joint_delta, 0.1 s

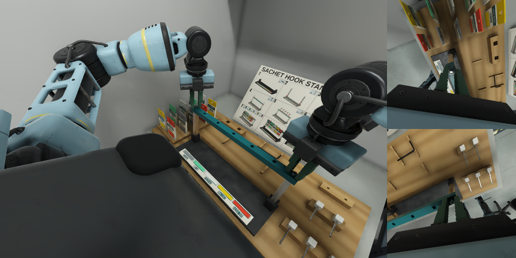R joints 128 0 -99 82 -71 84 91, 446 74 1077, 0 0 -100, -21 -98 0, 15. L joints 131 73 -103 101 98 -97 -94, 445 444 1077, 0 0 -100, 85 -53 0, 15. Torso joints 463. Base. Head 51 41. Camera 130 65 1389, 47 58 -66, 78 -63 0

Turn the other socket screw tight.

R482502523502474520249500 L489500513499497496761500 B500500500 E500500
